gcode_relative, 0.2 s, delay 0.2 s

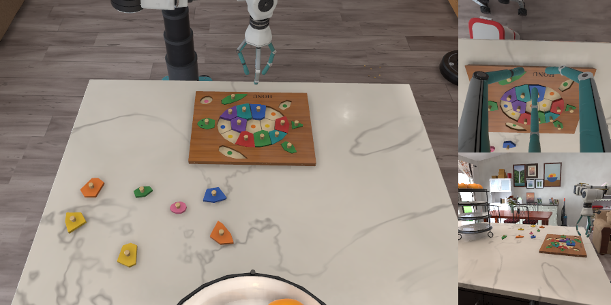R 362 -550 97, 0 0 -100, 89 -46 0, 50, tips 0 -31 200, 28 16 199, -27 16 200. Base. Camera 321 -1570 1013, -3 60 -80, 100 4 0

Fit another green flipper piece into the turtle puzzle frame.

G91 G1 X0.0 Y0.0 Z0.0 A0.0 B0.0 C0.0 S50.2
M100 (base) -55.2 -16.7 3.8
